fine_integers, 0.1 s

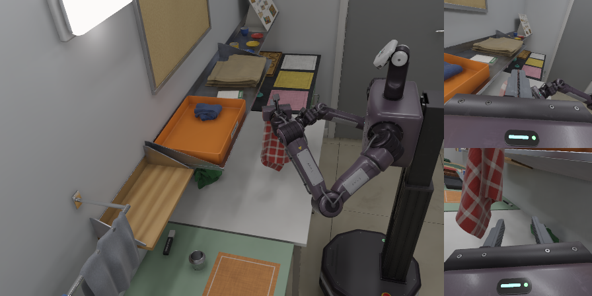R 517 -85 212, 60 80 -4, 75 -56 35, 50. L 515 81 490, 31 -95 -10, -95 -31 0, 2. Base. Camera 258 1483 1324, 27 -76 -59, -96 -28 -8
51718,-8453,21246,-16190,-12063,-18701,4957,51478,8071,48976,15202,-11042,13760,192,0,0,0

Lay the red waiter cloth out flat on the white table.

51303,-8532,21441,-15710,-11676,-17618,4957,51457,8175,48973,14981,-11270,13562,0,7,-2,0
